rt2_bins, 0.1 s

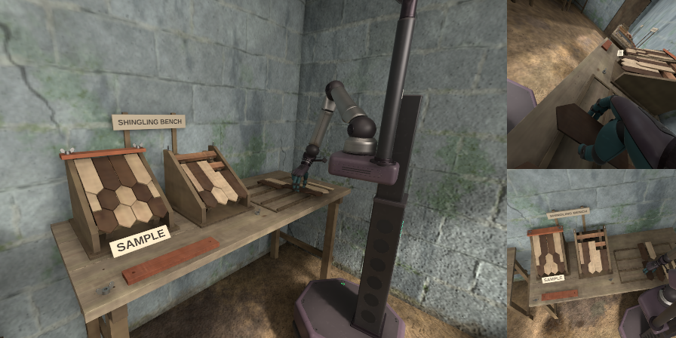R 361 -84 825, 1 0 -100, 18 98 0, 53, tips 15 13 124, 24 81 125, 7 81 125, -9 41 57, -21 41 52. Base. Camera -170 1168 1264, 55 -80 -25, -82 -57 4

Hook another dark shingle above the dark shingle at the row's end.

0 135 142 138 126 124 127 154 128 128 128 128 128 128 128 128 128 128 128 128 128 128 128 128 128 128
